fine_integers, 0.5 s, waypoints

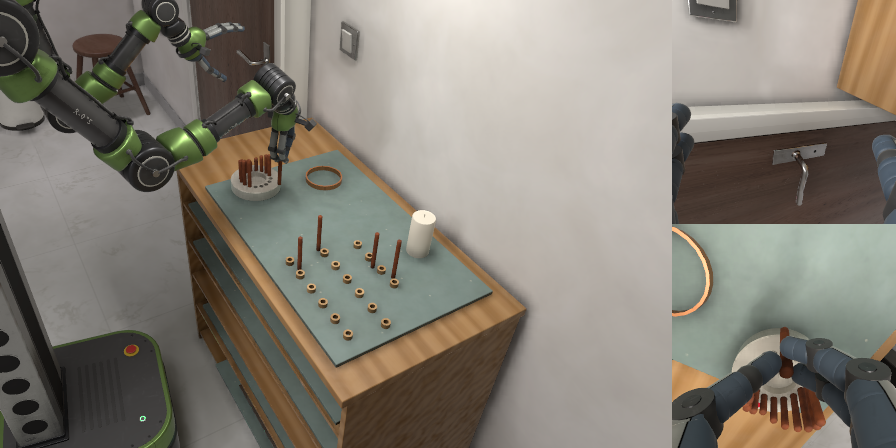R 630 8 1008, -5 -1 -100, -69 -72 4, 2, tips 0 -10 146, 12 6 146, -12 12 147. L 576 327 1161, 91 19 -38, -37 -8 -93, 126, tips 0 75 145, 12 -74 147, -12 -74 147. Base. Camera 229 -1209 1825, 33 70 -63, 92 -37 6
62964,765,100798,28834,-11673,-662,223,0,-1047,14566,1152,594,14603,-1151,1178,14692,57582,32716,116093,-16104,12950,-8776,12610,0,7518,14543,1151,-7408,14653,-1152,-7408,14653,0,0,0

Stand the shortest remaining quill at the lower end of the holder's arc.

61798,6415,99998,28873,-11686,-682,0,0,-899,14460,1152,745,14629,-1151,883,14596,57582,32716,116093,-16091,12956,-8774,12610,0,7519,14543,1151,-7410,14652,-1152,-7410,14652,96,-62,-1
